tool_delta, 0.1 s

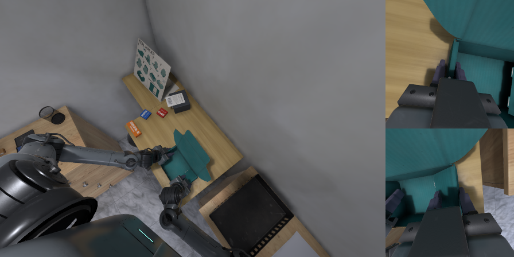R -37 880 50, 25 91 32, 60 11 -79, 45. L -136 915 218, 44 83 35, 59 3 -81, 24. Base. Head 35 68. Camera 941, 0 93 38, 100 0 0

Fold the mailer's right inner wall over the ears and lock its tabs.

R501502501500500500499 L498502504500502500500 B500500500 E499500
